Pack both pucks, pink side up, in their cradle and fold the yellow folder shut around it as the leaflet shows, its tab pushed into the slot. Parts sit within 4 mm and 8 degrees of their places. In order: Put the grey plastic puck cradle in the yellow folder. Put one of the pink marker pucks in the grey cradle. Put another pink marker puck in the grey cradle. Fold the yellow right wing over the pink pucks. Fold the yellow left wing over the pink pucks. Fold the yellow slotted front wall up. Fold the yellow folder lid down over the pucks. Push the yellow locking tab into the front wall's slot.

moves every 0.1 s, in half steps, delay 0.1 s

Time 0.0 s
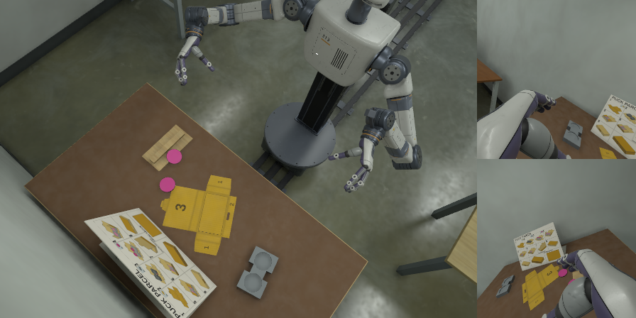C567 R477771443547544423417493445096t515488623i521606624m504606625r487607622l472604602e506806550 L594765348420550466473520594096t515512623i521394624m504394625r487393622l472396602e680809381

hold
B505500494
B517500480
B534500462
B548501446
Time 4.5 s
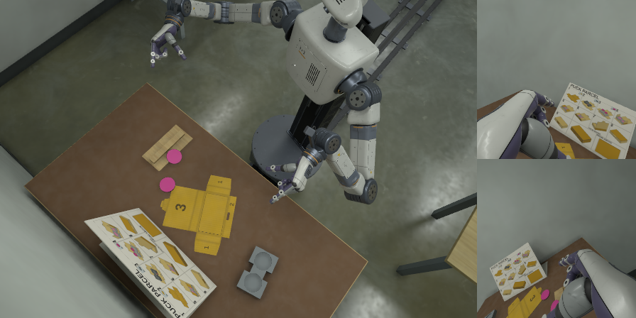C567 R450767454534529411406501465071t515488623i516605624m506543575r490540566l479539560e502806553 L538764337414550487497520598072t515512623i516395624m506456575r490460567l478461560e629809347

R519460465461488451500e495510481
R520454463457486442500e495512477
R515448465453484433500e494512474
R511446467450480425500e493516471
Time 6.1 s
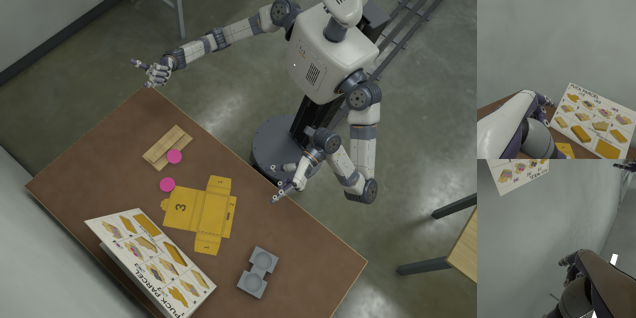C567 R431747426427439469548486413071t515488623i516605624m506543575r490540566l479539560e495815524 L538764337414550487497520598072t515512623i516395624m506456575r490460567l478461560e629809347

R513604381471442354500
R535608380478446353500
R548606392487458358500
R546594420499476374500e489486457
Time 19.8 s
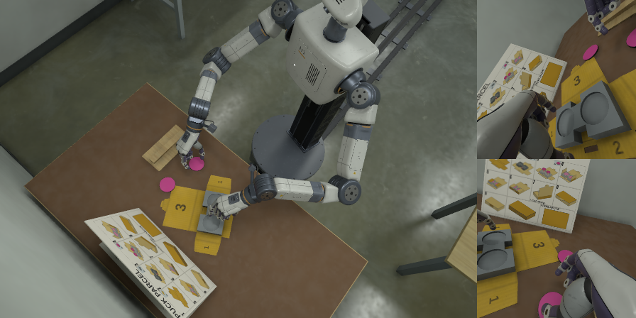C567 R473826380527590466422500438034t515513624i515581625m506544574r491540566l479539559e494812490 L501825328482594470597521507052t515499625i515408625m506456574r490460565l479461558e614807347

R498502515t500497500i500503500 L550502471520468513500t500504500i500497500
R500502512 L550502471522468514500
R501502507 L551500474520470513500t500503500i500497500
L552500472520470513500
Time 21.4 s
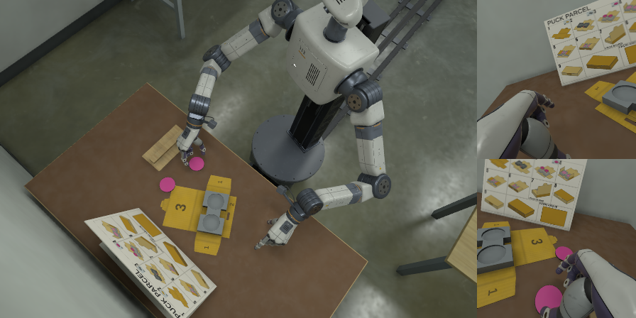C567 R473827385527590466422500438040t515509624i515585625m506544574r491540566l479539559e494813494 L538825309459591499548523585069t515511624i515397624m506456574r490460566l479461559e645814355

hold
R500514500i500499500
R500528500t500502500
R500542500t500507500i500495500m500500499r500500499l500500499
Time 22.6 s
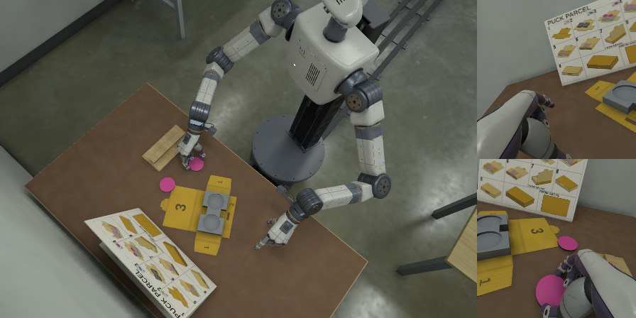C567 R473839384527590466422500438033t516514624i515580625m506544575r490540566l478539560e497817495 L538825309459591498548523585069t515511624i515397624m506456574r490460566l479461559e645814355

Rt499504500
Rt499504500
Rt499504500
Rt499504500
Rt499504500i501500500
Rt499503500i501496500m500500499r500500499l500500499
Rt499507499i501492499m500500497r500500497l501500497
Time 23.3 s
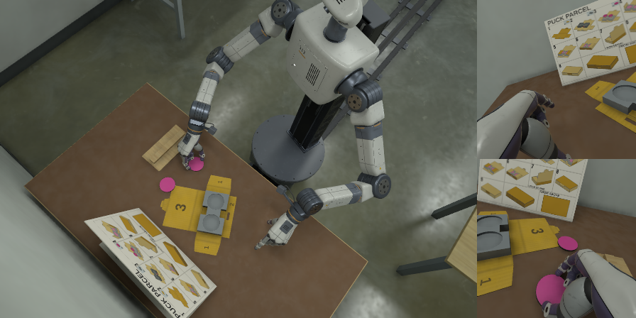C567 R473839385528590466422500438030t516517624i515581626m506544575r490540566l478539560e497817495 L538825309459591498548523585069t515511624i515397624m506456574r490460566l479461559e645814355

hold
Rm500500497r500500497
Rm500500497r500500497l500500498
Rm500500497l500500498
Rm500500497r500500497l500500498
Rm500500497r500500497l500501498
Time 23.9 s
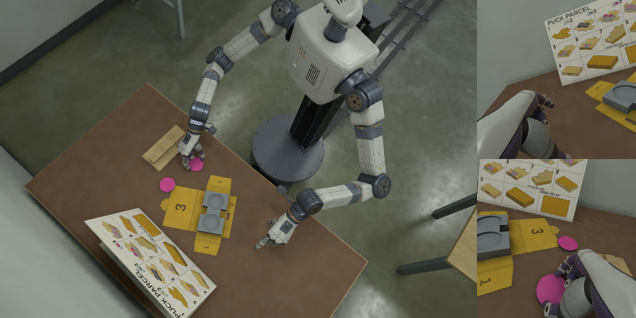C567 R473839384527590465422500438028t516518624i515578625m506544569r490540561l479539555e497817495 L538825309459591498548523585069t515511624i515397624m506456574r490460566l479461559e645814355

hold
R500502500m500500497r499501498l500501498
R500494500
R500482500
R500468500m500501499r500501499l500501499
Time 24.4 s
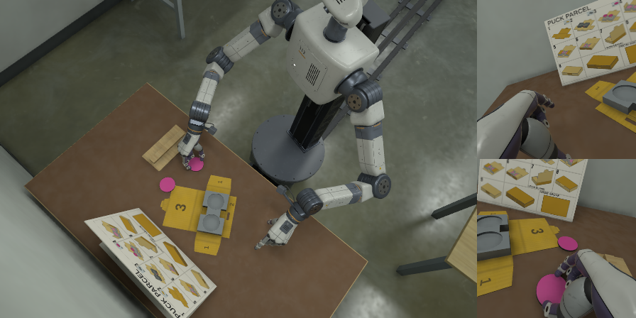C567 R473839384527590466422500438028t516518624i515578625m506544566r490541558l478540553e497817495 L538825309459591498548523585069t515511624i515397624m506456574r490460566l479461559e645814355

R504456493
R510446483
R521452459
R531476435
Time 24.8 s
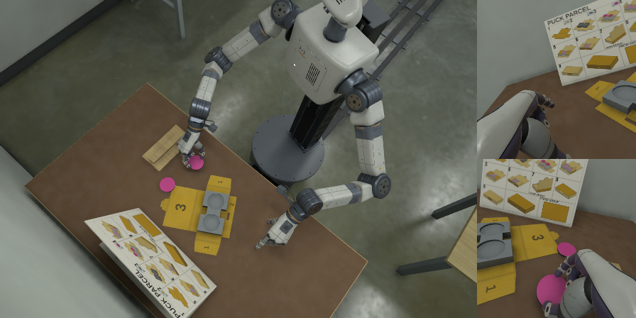C567 R474831383527590466422500438028t515518624i515578625m506545565r490542557l478542552e496814493 L538825309459591498548523585069t515511624i515397624m506456574r490460566l479461559e645814355

R540498419e515482428
R543504414
R540504415
R543504414
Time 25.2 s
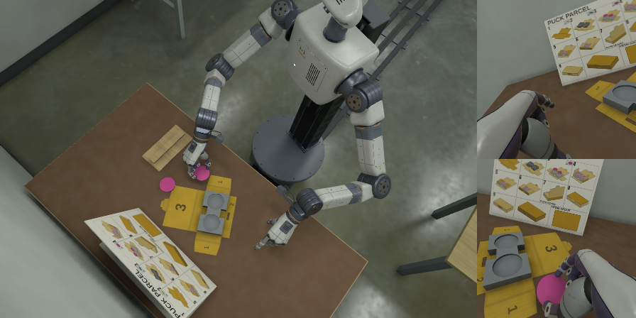C567 R481828369528590466422500437028t515518624i515578625m506545565r490542557l478542552e498811479 L538825309459591498548523585069t515511624i515397624m506456574r490460566l479461559e645814355

R543506414
R542504416e524464431
R537504429e510456444
R527502444e504454456
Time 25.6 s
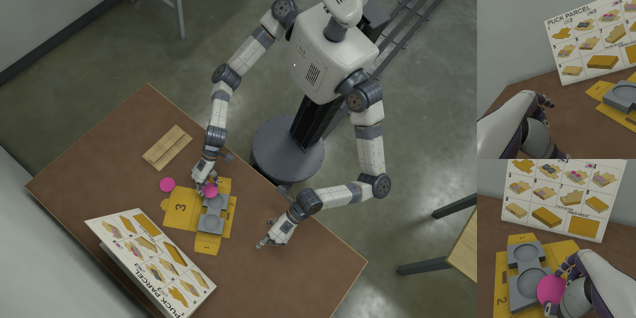C567 R490829351528590466422501437028t515518624i515578625m506545565r490542557l478542552e504806464 L538825309459591498548523585069t515511624i515397624m506456574r490460566l479461559e645814355

R518502464e504470472
hold
hold
hold
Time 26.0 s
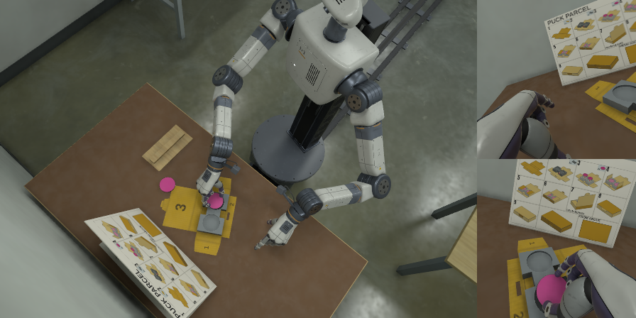C567 R494829343527590466422500438028t515518624i515578625m506545565r490542557l478542552e505799458 L538825309459591498548523585069t515511624i515397624m506456574r490460566l479461559e645814355

hold
R502506501
R502512501e495496504
R502516501e491492504
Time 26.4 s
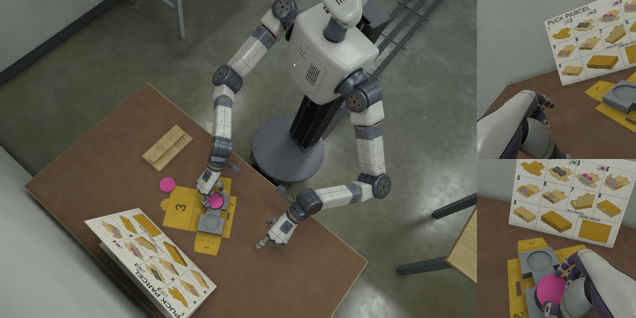C567 R494829343527590466422500438028t515518624i515578625m506545565r490542557l478542552e505800458 L538825309459591498548523585069t515511624i515397624m506456574r490460566l479461559e645814355

R499512502e491492504
Re495498502
R500502500t501505500r500501500
Rt500502500i500497500m500499502r500500502l501499501
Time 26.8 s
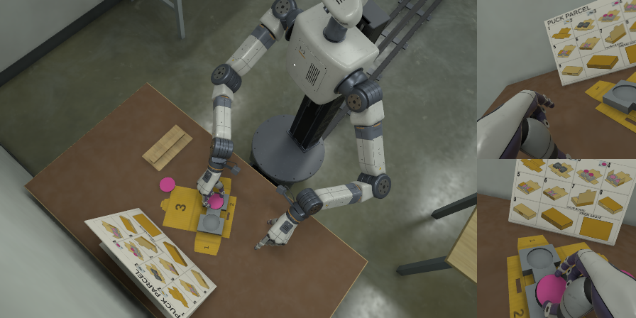C567 R494832343527590466422500438028t515518624i515578625m506545565r490542557l478542552e504799459 L538825309459591498548523585069t515511624i515397624m506456574r490460566l479461559e645814355

Rt500496500i500503500m500500506r500499504l501499504
Rt500492500i500507500m500500506r500498508l501498506
Rt500491500i500508500m500500506
Rt500494500i500505500m500499505l500500503
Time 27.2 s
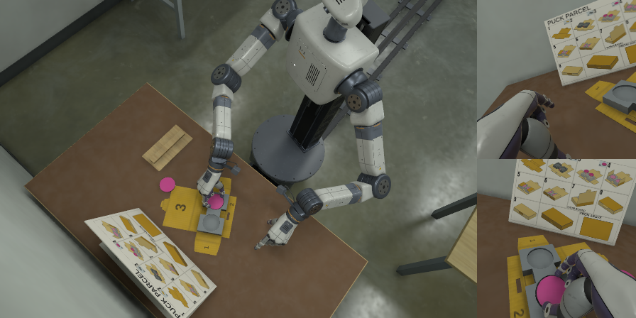C567 R494832343527590466422500438032t515515624i515580625m506544569r490541562l479540556e504799459 L538825309459591498548523585069t515511624i515397624m506456574r490460566l479461559e645814355

Rl500500502
Rm500500502r500500501
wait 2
R500496500 L496500503t500499501i500501501
R500480500e488482500 L476500514502498501500
